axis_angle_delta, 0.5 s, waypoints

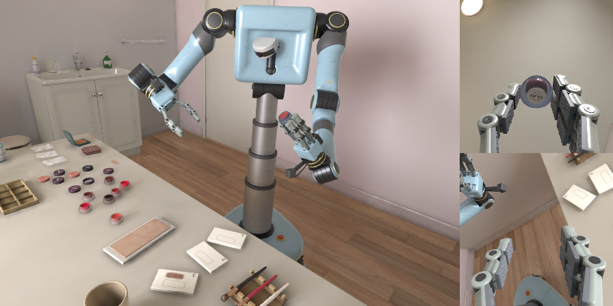R 513 -261 269, 38 74 -55, 53 -67 -52, 55. L 575 26 325, 19 -62 76, 83 51 21, 37. Camera 1395 -77 579, -91 -6 -41, -8 100 3

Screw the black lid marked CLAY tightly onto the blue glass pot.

right position: -3.5 -11.0 -5.2; rotation: -0.72 0.62 -0.31 14.6
left position: 0.1 0.3 -0.3; rotation: -0.22 0.70 -0.68 10.9; gripper: 0.1
